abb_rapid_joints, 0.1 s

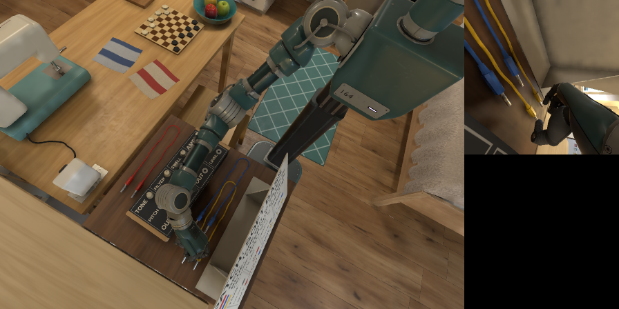R joints 33 22 -22 65 71 -61 -110, 659 -138 28, 58 5 -81, -10 100 0, 21, tips 17 22 106, 17 72 107, 6 44 74, -10 40 66, -21 39 59. Torso joints 764. Base. Camera 616 -125 796, -38 -10 -92, -55 83 13
MoveAbsJ [32.8,22.2,-21.6,65.0,70.6,-61.1,-109.9], vmax, fine, tool0;
g_MoveTo 20.9;
Set_thumb [16.7,21.8,106.2];
Set_index [16.8,71.6,107.0];
Set_middle [6.0,43.9,74.0];
Set_ring [-10.0,40.3,65.6];
Set_little [-21.3,38.7,59.3];
Set_torso [763.8];
Set_base [0.0,0.0,0.0];

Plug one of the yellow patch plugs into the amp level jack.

MoveAbsJ [32.6,21.9,-21.1,62.4,71.4,-60.1,-112.4], vmax, fine, tool0;
g_MoveTo 11.1;
Set_thumb [16.7,30.8,104.1];
Set_index [17.8,62.6,104.1];
Set_middle [6.0,43.9,71.0];
Set_ring [-10.0,40.3,63.6];
Set_little [-21.3,39.7,57.3];
Set_base [0.0,0.1,0.0];
